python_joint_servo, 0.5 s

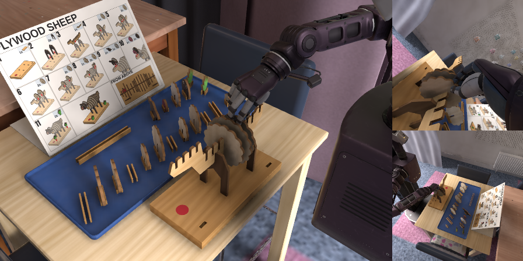R joints 97 70 -96 138 110 -31 -38, 356 -63 186, 24 34 -91, -3 94 35, 3, tips 13 33 104, 19 48 104, 2 50 103, -8 34 55, -18 33 50. Torso joints 530. Base. Camera -8 492 712, 50 -57 -65, -75 -66 0
arm.servo_j([1.690, 1.224, -1.678, 2.400, 1.921, -0.547, -0.658])
arm.gripper.move(0.003)
arm.move_thumb(0.013, 0.033, 0.104)
arm.move_index(0.019, 0.048, 0.104)
arm.move_middle(0.002, 0.050, 0.103)
arm.move_ring(-0.008, 0.034, 0.055)
arm.move_little(-0.018, 0.033, 0.050)
torso.move(0.530)
base.move(0.000, 0.000, 0.000)

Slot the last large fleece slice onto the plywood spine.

arm.servo_j([1.688, 1.224, -1.679, 2.400, 1.920, -0.546, -0.658])
arm.gripper.move(0.014)
arm.move_thumb(0.013, 0.024, 0.104)
arm.move_index(0.019, 0.050, 0.104)
arm.move_middle(0.002, 0.052, 0.103)
arm.move_ring(-0.008, 0.034, 0.056)
